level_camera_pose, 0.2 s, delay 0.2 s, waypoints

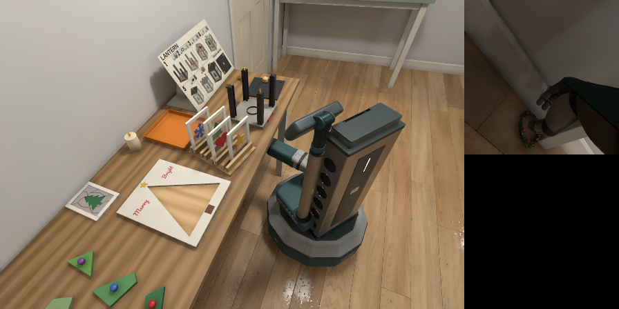R -232 1485 1246, -17 92 34, -87 -31 39, 34, tips 15 22 124, 21 71 125, 4 71 125. Base. Camera 1567, -7 74 67, 100 9 0
R442871562483592534413469539034t500500500i500500500m500500500 B500500500

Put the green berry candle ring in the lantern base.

R445874566489595528414476546029t500506499i500498500
